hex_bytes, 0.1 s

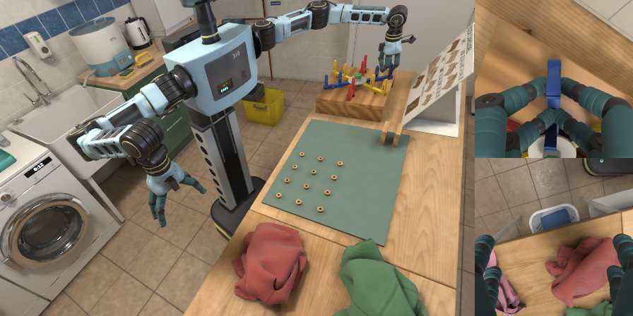R -258 519 417, 0 100 0, 72 0 69, 112, tips 19 -66 131, 19 66 131, -19 66 131, -19 -66 131. L 561 637 1128, 3 100 5, -2 5 -100, 5, tips 19 10 129, 19 -11 129, -19 -4 130, -19 5 130. Base. Camera 776, -13 68 72, 98 19 0

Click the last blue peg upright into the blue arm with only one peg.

8008008008008008000008008008008008008008008008008008008007F8804814800800800FFF800800800800800800800800800800800800800800800
